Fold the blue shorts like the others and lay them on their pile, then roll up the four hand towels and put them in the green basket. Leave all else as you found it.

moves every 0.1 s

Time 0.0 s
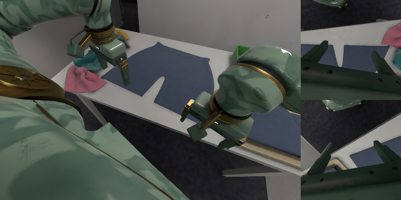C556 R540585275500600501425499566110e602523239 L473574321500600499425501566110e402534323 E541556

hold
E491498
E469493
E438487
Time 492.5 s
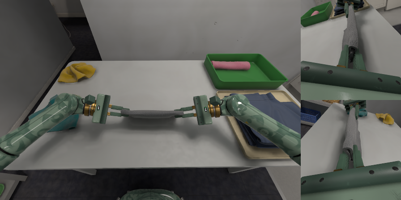C552 R529605312405532505488453587011e621584249 L481606312594533503487547413012e388586250 E500552

R500494505517495502500 L500494505517506498500
R500494504517495501500 L499494504517506499500
R500494504517494500500 L500494504517506500500
R501495504517494499500 L500494504517506500500
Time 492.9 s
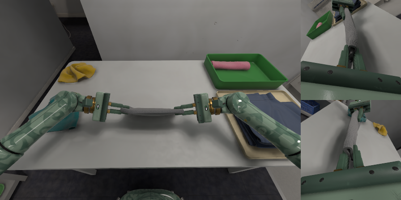C552 R529603314405530505482433572011e619586249 L481604314595531503481567428012e390588251 E500552

R501495504517494499500 L499495504517506500500
R500495504517494500500 L499495504517506501500
R500495503516493500500 L499495504516506501500
R501496503516493499500 L499496503516506501500
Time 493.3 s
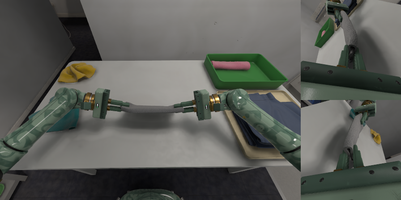C552 R528601315405530503476418552011e617587250 L481602316595531502475582448012e392590252 E500552

R501496503517494499500 L499496503517506500500
R501496503517494499500 L499496503517507500500
R501497503517494499500 L499497503517507501500
R501497503517494500500 L499498503517506501500
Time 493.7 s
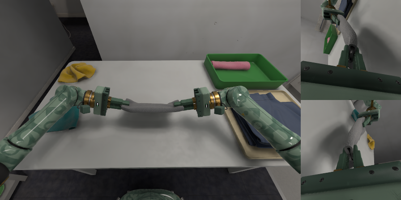C552 R528600317405530503472408528011e615589251 L481601317595531501471592472012e394591253 E500552

R501498502516494500500 L499498502516506501500e507506501
R501498502516493499500 L499498502516506501500
R501499502515494499500 L499498502516506501500
R502499501510496499500 L498499501510504501500
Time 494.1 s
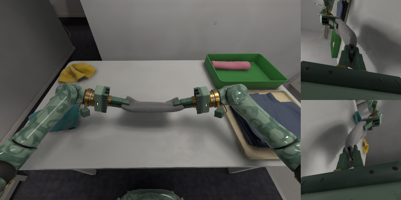C552 R528599318405530502470405506011e613590252 L481600318595531501469595495012e397593253 E500552

hold
hold
L498500500501500500500
hold
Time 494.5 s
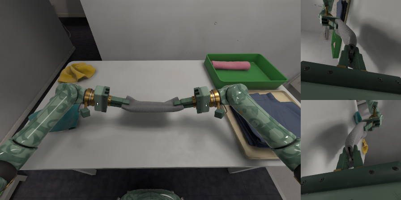C552 R528599318405531502469405504011e613590252 L481600319595531501469595496012e397593254 E500552

hold
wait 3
R502500500507497499500 L499500500507503501500
R502500501514495499500 L499500501513506502500
R501500502516494498500 L498500502516507502500
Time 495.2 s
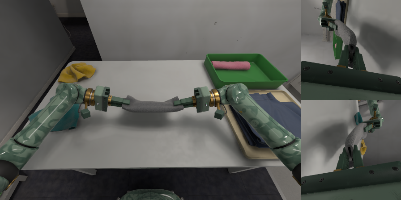C552 R528599318405531502469405494011e612591252 L482600319595532500469595506012e398594254 E500552

R501500501516493498500 L498500502517506502500
R502500501517493498500 L498500501517506502500
R502500501517494498500 L498500501516507503500
R502500501516494497500 L498500501516507503500
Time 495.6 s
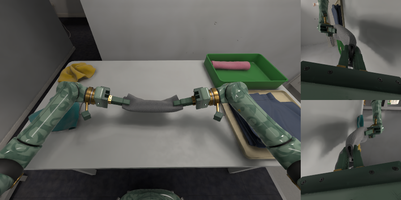C552 R528599319406533501468411469011e610592253 L482600320594534500468589531012e400595255 E500552

R502501501516493497500e494504502 L498500501517506502500
R502500501517493498500 L497501501517506502500
R502500502517493498500 L497501501517507503500
R503501502516494497500 L498500502517507503500
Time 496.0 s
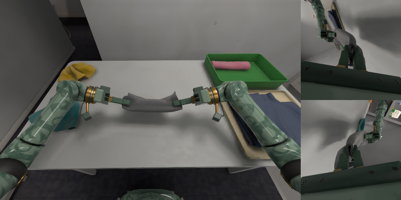C552 R528599320407536501470422446011e607594254 L482601320593536500470578555012e402596255 E500552

R503501501516494497500 L498500502516506503500
R503500501517493497500 L497501501516506503500
R502501501516493497500 L497501501517507503500e506503501
R502502501516493497500 L497502501516508503500
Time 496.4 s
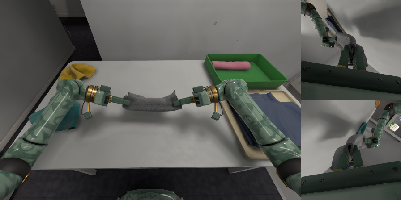C552 R528600321408539501473438426011e606595254 L482601321592538500474562574012e404597256 E500552

R503502501516492497500 L498503502516508503500
R503503501516492497500 L498503502516508503500
R503503501516492497500 L497503502516507504500
R503504501516492497500 L497503501516507504500
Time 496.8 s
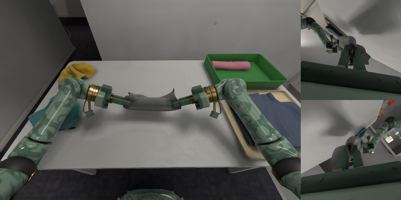C552 R528601321409541500480458412011e604596255 L482603322591541499481543588012e406598257 E500552

R503504502516492496500 L497503501516508503500
R503504502516493496500 L497504502516508503500
R503504501515493497500e494504500 L497504502516507503500
R503503500512494497500 L497504501513506503500
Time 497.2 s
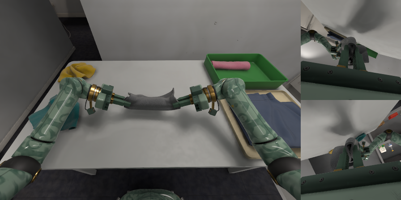C552 R528603322410545500489479403011e601598256 L482604323590544499491521597012e408599257 E500552

R502502501509496498500 L497503500509504503500
hold
R503501500 L497500500
hold
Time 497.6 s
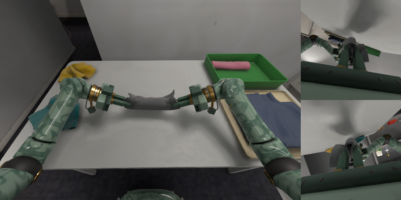C552 R528604323411545501492487401011e600598256 L482605323589545500494513599012e409599257 E500552

hold
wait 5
R503502500503498498500 L497502500503502502500
R503505500507496497500 L497505501507504503500
R503509502510494496500 L497509503510506504500
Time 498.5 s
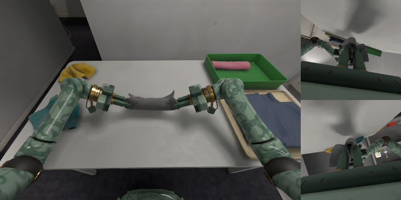C552 R528605323411546501495492400011e599599256 L482606323589546499497509600012e410600258 E500552

R503512503512493495500 L497511504513507505500e507503502
R503514505514492494500 L497513505514507506500e509503502
R504514505514492494500 L497515505514508506500
R504515506514492494500 L496516506514508506500
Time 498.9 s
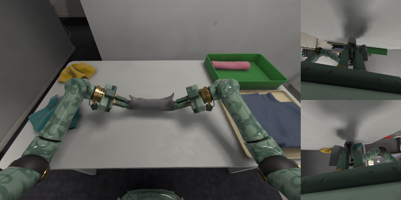C552 R528611325414552500506510401011e596600257 L482612325586551499508490599012e413601259 E500552

R503517507514492494500 L497516507514508506500
R503516510514491494500 L496516510514508506500
R503515512513491494500 L497515512513508506500
R503511512511493495500 L497511513511507505500
